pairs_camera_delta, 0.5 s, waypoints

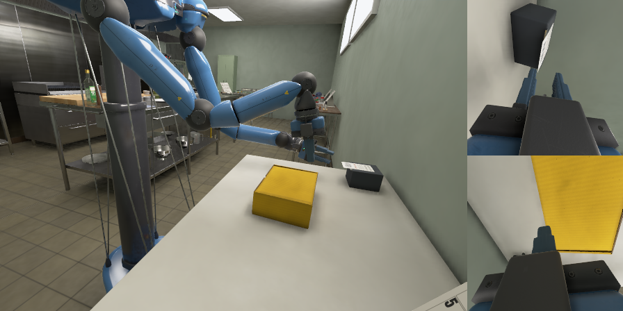R 245 6 722, 17 96 23, -90 6 42, 0. L 414 7 984, 81 37 -45, 21 -91 -36, 30. Base. Camera 400, 5 -95 -32

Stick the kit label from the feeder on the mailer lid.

R: position x=+1 y=+0 z=+0 | L: position x=+56 y=+28 z=-11 rotation rx=+0.0 ry=+0.4 rz=+0.2 grip=-4 | base forward=+0 left=+0 turn_left=+0.0
